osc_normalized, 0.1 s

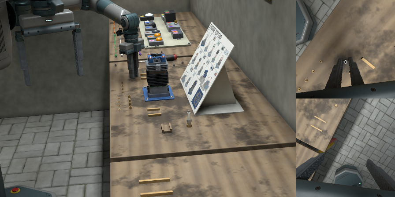R 732 -404 348, 0 0 -100, -64 -77 0, 128. L 458 542 18, 0 1 -100, 22 98 1, 19. Base. Camera 1492 -1371 734, -42 83 -36, 90 43 -6

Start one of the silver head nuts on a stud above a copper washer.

[0.000, 0.000, 0.000, 0.000, 0.000, 0.000, -1.00, 0.002, 0.000, -0.003, 0.000, 0.000, 0.000, 1.00, 0.000, 0.000, 0.000]
